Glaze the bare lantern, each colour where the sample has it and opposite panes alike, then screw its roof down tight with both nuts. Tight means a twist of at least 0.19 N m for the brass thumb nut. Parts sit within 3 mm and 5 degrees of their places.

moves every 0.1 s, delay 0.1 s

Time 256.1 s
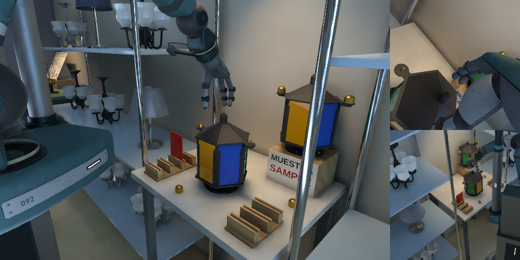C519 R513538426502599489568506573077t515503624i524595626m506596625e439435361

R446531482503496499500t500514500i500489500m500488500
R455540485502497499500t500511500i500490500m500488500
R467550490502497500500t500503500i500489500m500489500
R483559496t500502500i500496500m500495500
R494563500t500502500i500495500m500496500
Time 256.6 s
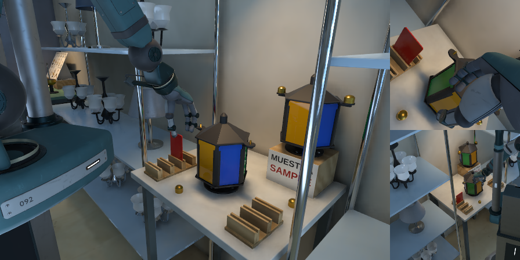C519 R489557418506600495564500577045t515518625i524579626m506577625e434433360

R498562501i500498499
R499556500t500506499i500495499m500496499
R500543500t500502500i500498500m500498500
R500530500t500499500m500501500
R500515500
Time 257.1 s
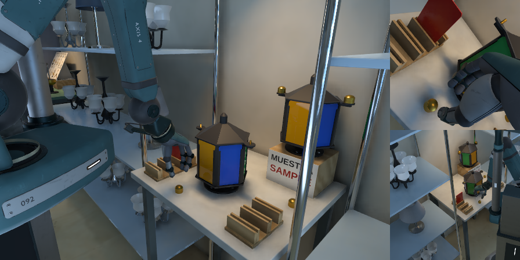C519 R488587418505600495564501577035t515523624i524573625m506572625e456448382

R500505499
hold
hold
R500509500
R500518501
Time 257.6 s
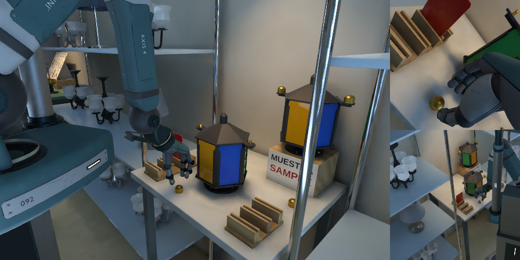C519 R488591418505600495564501577038t515520624i524573625m506574625e459452385

R501521501
R501518500t500505500i500495500m500495500
R500510500
Rt500505500i500495500m500495500
R500500500t500504500i500495500m500495500
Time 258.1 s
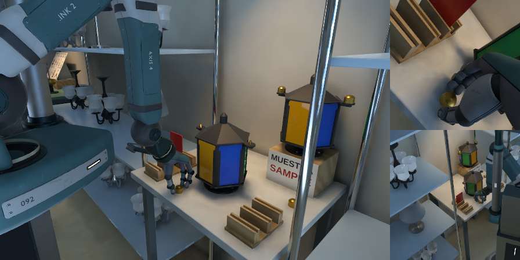C519 R488600418505600495564501577031t515524624i524570626m506570625e464459390

Rt500504500i500495500m500495500
Rt500504500i500494500m500495500
Rt500504500i500494500m500495500
Rt499500500i500494500m500495500
Rt500502499i500498499m500499499
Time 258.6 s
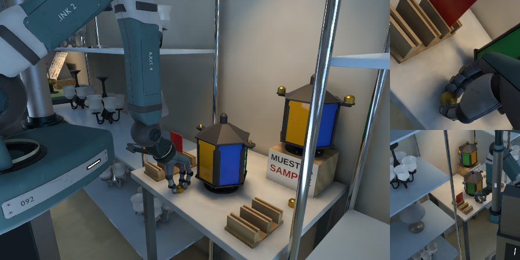C519 R488600418505600495564501577020t515528625i524563626m506563626e464459390

Rt501507499i499498499m500499499
Rt501511498i499498499m500499499
Rt501509498i499496499m500497499
Rt501509498i499494499m500496499
hold
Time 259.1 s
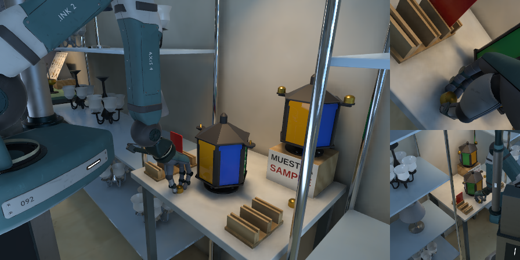C519 R488600418505600495564501577018t515530625i524562626m506562625e464459390

Ri499494498
R500499500
R500490500
R500480500
R500471500
R500464500
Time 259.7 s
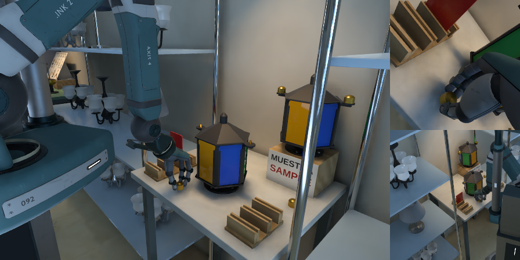C519 R488596418505600495564501577018t515529625i524562626m506562625e462456388

R500455500
R500447500
R500443500
R502443504
R510451518500499500500
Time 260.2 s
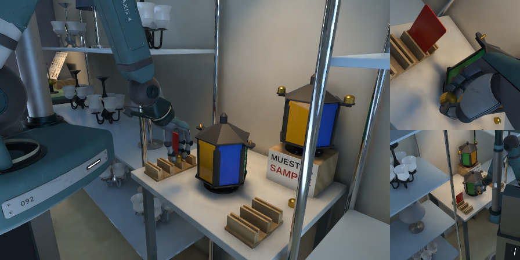C519 R488571418505600495563500577017t515529625i524562626m506562625e444438370

R519462532500497500500
R525475543499497500500
R527484548500497500500
R524490545500497500500
R520494538
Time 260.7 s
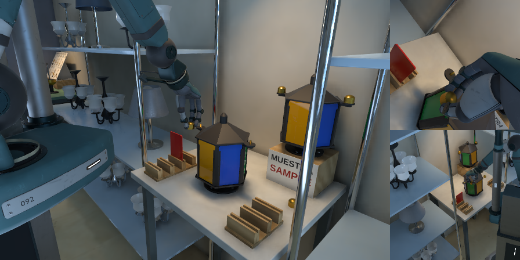C519 R498553435505600495560501580017t515529625i524562626m506562625e440436368

R514500527501499500500
R509506516
R504505507
hold
hold
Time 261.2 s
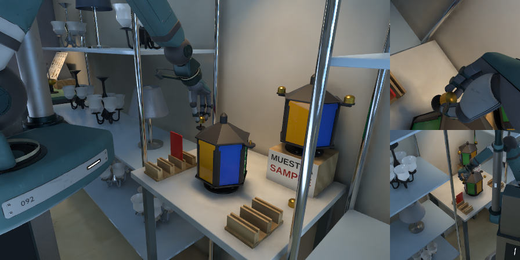C519 R505553448505600495559501581017t515529625i524562626m506562625e446441376

hold
hold
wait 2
R499501499
R499503498
R500504499
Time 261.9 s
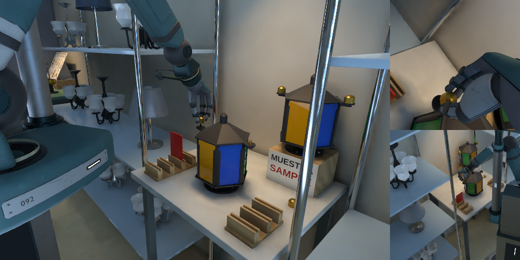C519 R505554448505600495559501581017t515529625i524562626m506562625e446441375

R500505499
R500506499
R500506499
hold
hold
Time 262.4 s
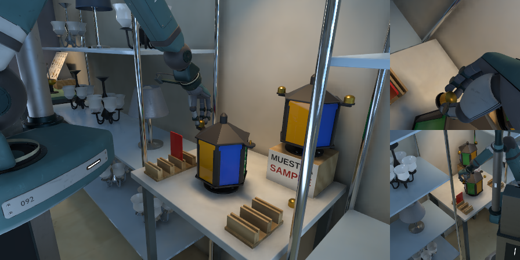C519 R505556447505600495559501581017t515529625i524562626m506562625e447442377

hold
Rt500507498i500496499m500497499
R500499500t500502500i500499500m500499500
R500498500t500499500i500501500m500501500
R500498500499500500500t500497500i499503500m500503500
R501501501496502505500t500495500i499505500m500505500
R503504502493504510500t500488499i500514499m500513499
R505507503490506514500t500491500i500511500m500511500
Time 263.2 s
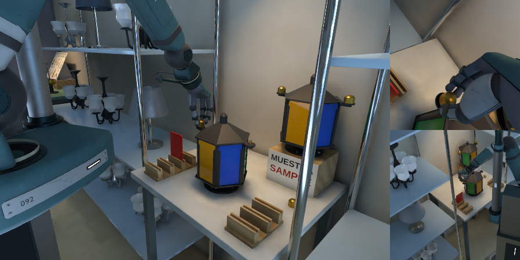C519 R505556447502600493559504580024t515526625i523565626m506565626e447442377

R506508504488507515500t500495500m500507500
R507506506491506511500i500501500
R507503509496503505500t500501500
R502501510499500502500
R498500510500498500500
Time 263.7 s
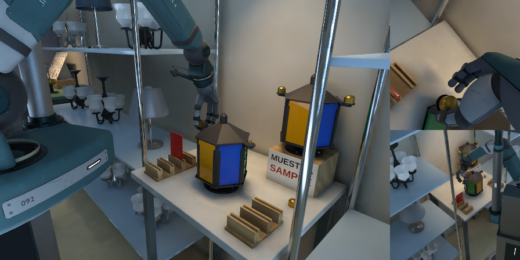C519 R507559450481596478563529572045t515516625i523575626m506575625e454449384

R500500511t501505499
R503499512t502507499
R507499510t501510499
R510499508t499512499
R512499503500501500500t496513499
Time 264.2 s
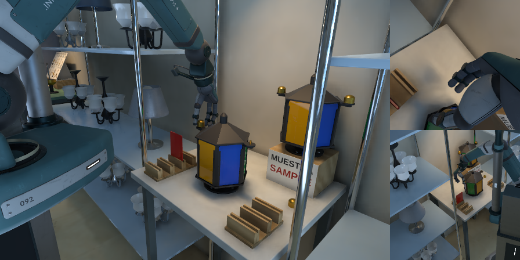C519 R507560454481596478562529573049t519512625i523575625m506575625e455451387

R512500498500501500500t492512499
R509500493500501500500t490507499
R506501490500501500500t488502499
R501501489501501499500t490496500
R497501489501501499500t493493501
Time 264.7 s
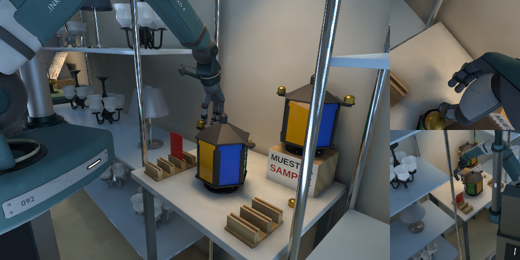C519 R513559453480595478564530571032t516529623i523575625m506575625e457452387

R493500490500500500500t496491501
R490500493t499489502
R489500498500498500500t502488502
R488500501500498500500t505489502
R490500506500498500500t509493501
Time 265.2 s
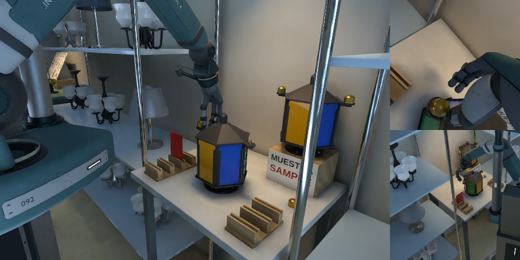C519 R509559450480596478564529571042t505518624i523575625m506575625e455450385

R493500509500498500500t511497501
R497499511500498500500t510502500
R502499511t508506500
R506500509t505508500
R509500507t502509499
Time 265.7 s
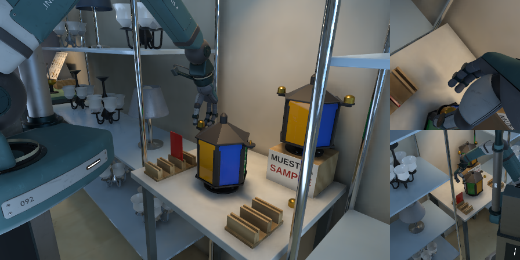C519 R507559454481595477562530573051t517510625i523575625m506575625e455451387

R511499503501501499500t498511499
R511500498501502499500t496510499
R510500493500502500500t494508500
R508501490500501500500t492506500
R504502488500501500500t488502500
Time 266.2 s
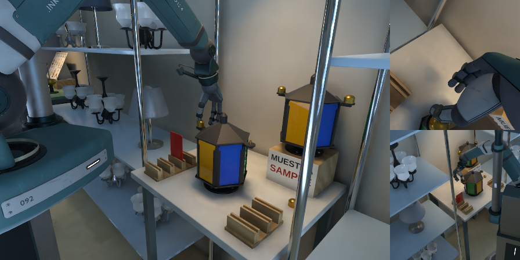C519 R511559455480596478564529571040t529521624i523575625m506575625e457452388

R498502487t487496501
R492502489t485492501
R488502491t487487502
R486502496500498499500t493483502
R487500500501497499500t499485501
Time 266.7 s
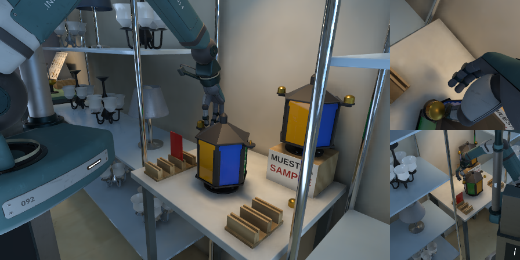C519 R511559450480595478565530570032t508528623i523575625m506575625e456450385

R492500502t503489501
Rt506494501
R499500500500500500500t508498501
Rt508501501
Rt507503500
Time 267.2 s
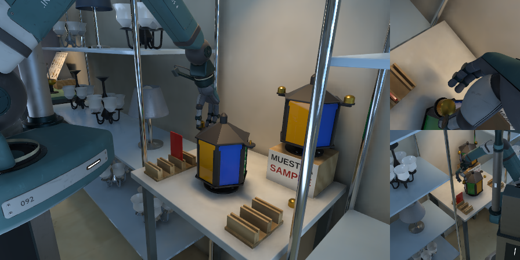C519 R508559450481596478564529572049t510512624i523575625m506575625e454449385

Rt505504500
R499500502t504505500
R497499507500499500500t503506500
R497499510500498500500t502507500
R500500511t500507499
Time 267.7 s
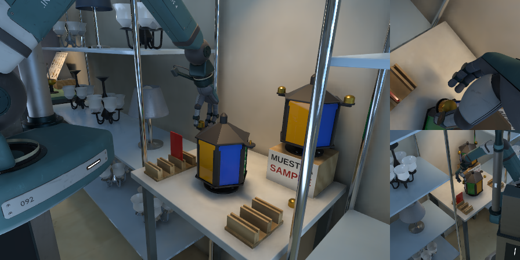C519 R507559451481596478563529572047t517513625i523575625m506575625e454450385

R505500510t499508499
R508500508t498509499
R511500504t496509499
R512500500500501500500t494508499
R511501495500502500500t491506499
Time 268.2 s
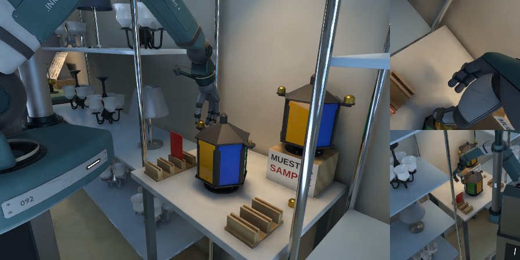C519 R509559456481596478562529573042t522518624i523575625m506575625e456452388

R508501491500502500500t489503499
R504501488t490498500
R499501488500501500500t493495501
R495501489t495492501
R492501491t498490502
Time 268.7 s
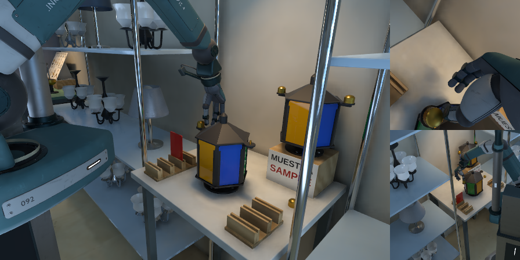C519 R513559452481596479565529570032t512528623i523575625m506575625e457452386

R489500495500499500500t501489502
R487500499500498500500t504489502
R488500505500497500500t507491501
R489500511500497500500t510495501
R494500514500498500500t511500500
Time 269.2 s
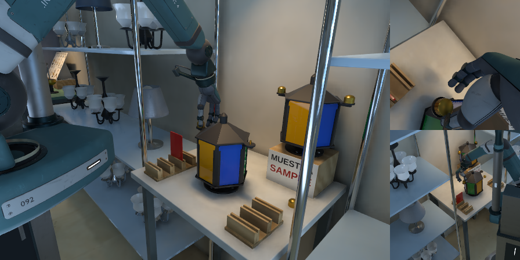C519 R508559450481596478563529572047t507513624i523575625m506575625e454449385

R499500515500498500500t509505500
R505500514t505507500
R510501510t502507500
R514500505500502500500t498504500
R515500498500503500500t497502500
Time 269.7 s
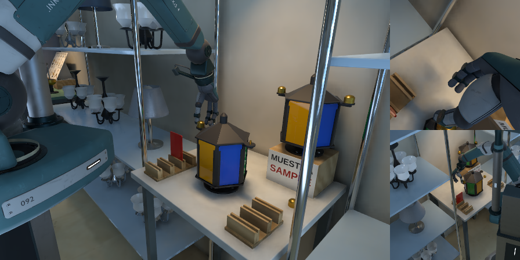C519 R509559458482596478561529574044t519516625i523575625m506575625e456453389

R514499493500503500500t497501500
R511500488500503500500
R506500486500503500500
R500500485500502500500t499500500
R495500485
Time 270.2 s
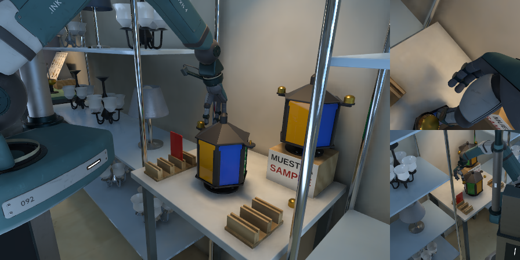C519 R515559454480596479565529570040t516521624i523575625m506575625e458453387

R489500488t499495500
R485500494500499500500t500494500
R483500500500497500500t502492501
R484501506500497500500
R487500512500497500500t509496501
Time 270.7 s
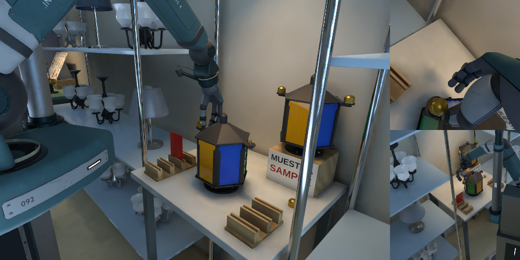C519 R510559449481596479564529571042t508518624i523575625m506575625e455450385

R493499516500497500500t509501500
R499499517t507505500
R505500514t504506500
R510500510t501506500
R513500504500501500500t498503500
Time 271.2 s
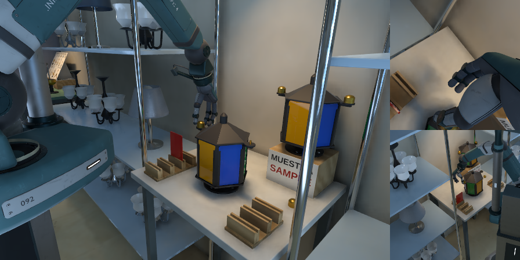C519 R507559457482596478561529574045t518515625i523575625m506575625e455452388

R515500499500502500500t496502500
R514499494500503500500
R511500488500503500500
R506500485500503500500
R501500485500502500500
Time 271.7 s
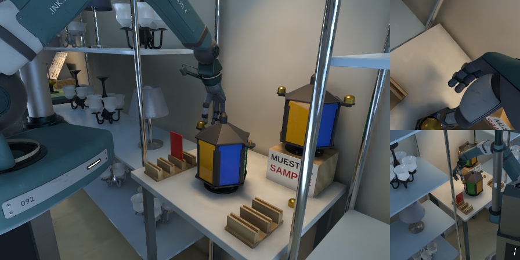C519 R514559455481596478564529571042t515519625i523575625m506575625e458454388

R495500486t499497500
R489500488
R485500493500499500500t500494500
R483500500500498500500t502493500
R486500503500498500500t505493501
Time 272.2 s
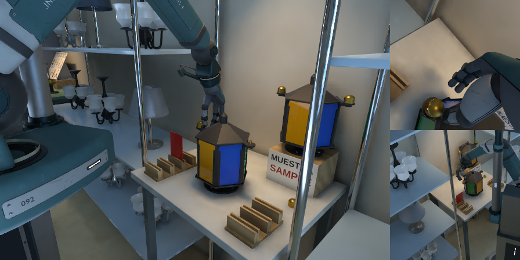C519 R512559449480596479565529570038t510522624i523575625m506575625e456450385

Rt508496501
R498500502t509500501
R500500501500500500500t507503500
Rt504505500
R498498498503500497500t500506499i500498499m500498499
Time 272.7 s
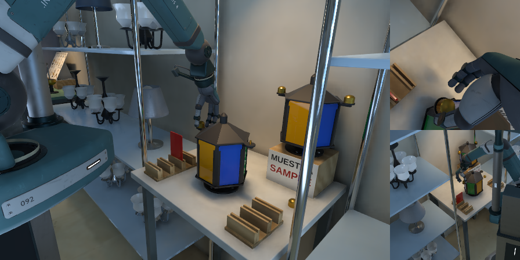C519 R508559450481596478564529571048t517512625i523575625m506575625e454449385

R495496495509500492500t499517498i500492499m500493498
R492495492513495486500t500529493i499487497m500487496
R490495492511487481500t502535490i498484496m500485495
R492496495505480479500t501525492i499491498m500491497
R496497500498475479500t498491502i501510503m500509504
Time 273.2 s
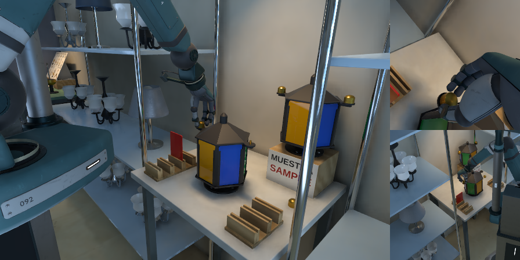C519 R505558447500600492560506580018t517529622i522562622m506563621e448443379

R497498502494475482500t497488503i502512503m500511504
R497499502493480486500t496487502i502511502m500511503
R498501501495487491500t498499501i501497501m500497501
R499501500498494495500t500504500i500494500m500495500
R499500500499497498500t500504500i499493500m500494500
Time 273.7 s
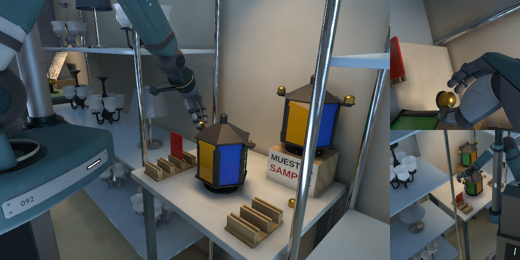C519 R505557448532594491527500596038t515520625i525573626m506573626e446442377

R499500500499498498500i499492499m500494499
Rm500494500
R499500500500501501500i500494500m500494500
R501500500502507506500i500495500m500495500
R503499499504515512500i501500500m500494500
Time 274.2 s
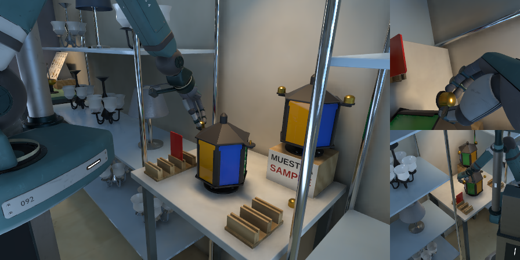C519 R504557448534593491524500597023t515524625i524561626m506562626e445442377

R504499499506521516500t500503499i500498499m500499499
R504499498508525517500t501512497i499494498m500496497
R503500498510526516500t502523493i498489496m499490494
R503499497511526514500t504532488i497483494m499483492
R503499496512525513500t504530489i497485494
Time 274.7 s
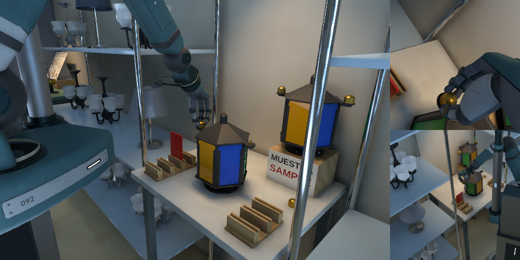C519 R505558448506600496559500581016t514528623i524558625m506561625e447442377

R503500496514526512500t503522493i497489496m499487495
R502500495515525511500t504525491i497488495m498485494
R501500495516524510500t504529489i497486494m498484493
R500501496513518507500t504532487i497484493m499483492
R500500497507509503500
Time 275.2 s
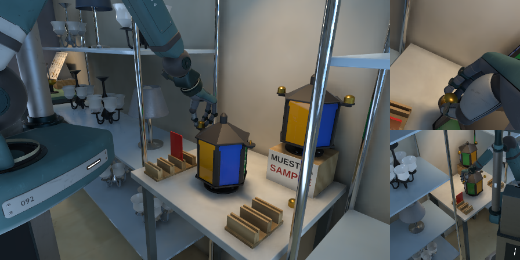C519 R505557447488596524589499546015t515529624i524558625m505560625e448442376

R500500498502503501500
Rt505532486
hold
Rt502517495i498492497m500491497
R499500498500501501500t500499500i500499500m500499500
R499500498500500500500t500498500i500502500m500502500
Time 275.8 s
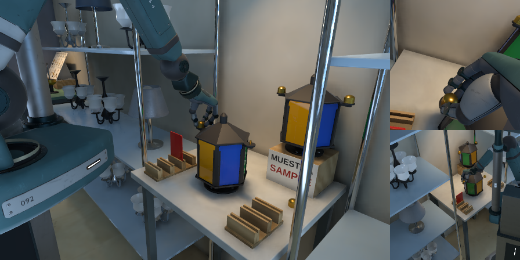C519 R505557447488594531592499538015t514529624i525558625m505560625e448442375

R499500499499498499500t500496500i500504500m500504500
R499499501493491496500t500493500i500512500m500509500
R499499504486480492500i499512499m501509500
R498499505482472488500t500498500i499508499m501505500
R497499504481468486500i499502500
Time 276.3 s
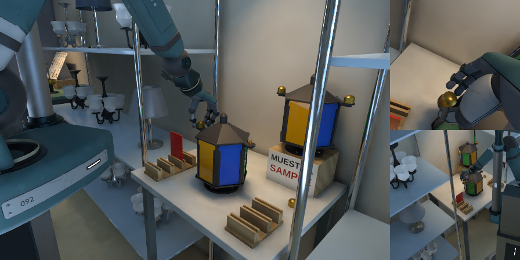C519 R505557447491598516583499555034t515521624i525570625m505570625e448442376

R496499503483467483500t501507500i499496500m501496500
R496500503486467482500t501506500
R496500502488469481500i500495500m500496500
R495501501491472480500t500503500i500496500m500496500
R495501501494479484500t500503500i500496500m500496500
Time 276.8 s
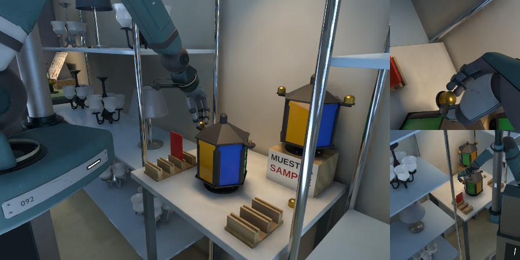C519 R505557447523597491538500593024t515527624i524566625m506566625e446442377

R497500501497489491500t500498500i500496500m500496500
Ri500496500m500496500
R500500500500501501500i500496500m500495500
R501500500502507506500i500496500m500495500
R503500499504515512500i500495500m500501500
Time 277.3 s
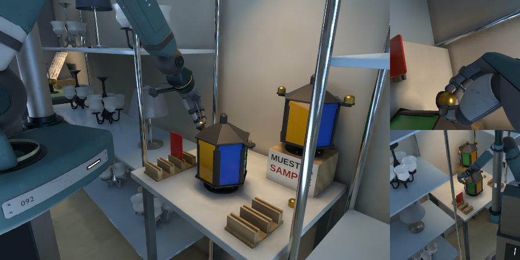C519 R504557448533594491525500597021t516525624i524561625m507561626e445442377

R504499498506522516500t500506499i500498499m500497498
R504499498508525517500t501520495i498492497m499490496
R503499498510526516500t503531489i497486494m499483493
R503499497511526514500t504533486i497484493m499481491
R503500496512526513500t506534486i497484493m499480490
